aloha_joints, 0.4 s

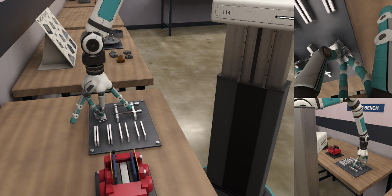R joints 38 64 86 0 29 79, 512 -347 24, 0 0 -100, -45 -89 0, 11, tips 0 -13 146, 101 -33 139, 7 12 146, -7 12 145, -103 -33 138. Torso joints 913. Base. Camera 1065 306 499, -70 -55 -45, -61 79 -1
[0.655, 1.123, 1.504, -0.002, 0.514, 1.384, 0.07, 0.000, -0.013, 0.146, 0.101, -0.033, 0.139, 0.007, 0.012, 0.146, -0.007, 0.012, 0.145, -0.103, -0.033, 0.138, 0.913, 0.000, 0.000, 0.000]

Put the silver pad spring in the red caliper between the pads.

[0.654, 1.078, 1.535, -0.002, 0.528, 1.384, 0.00, 0.000, 0.013, 0.127, 0.093, -0.031, 0.144, -0.003, -0.009, 0.131, 0.003, -0.008, 0.131, -0.099, -0.033, 0.140, 0.913, 0.000, 0.000, 0.000]
